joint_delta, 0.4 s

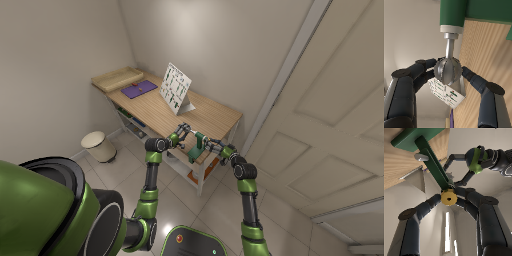R joints -15 -3 117 23 -42 -92, 562 52 986, 38 93 0, -85 34 41, 24, tips 0 -20 145, 12 21 146, -12 20 147. L joints 12 -2 123 27 -78 -31, 618 202 983, 92 -40 1, 1 0 -100, 43, tips 0 31 145, 12 -29 146, -12 -28 146. Torso joints 543. Base. Head 16 46. Camera 111 24 1550, 67 19 -72, 28 -96 0

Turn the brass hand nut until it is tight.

R542577481621112862484t500517493i500486496m500487496 L499499501502498503485t500475493i500520494m500520494 B500500500 E500500
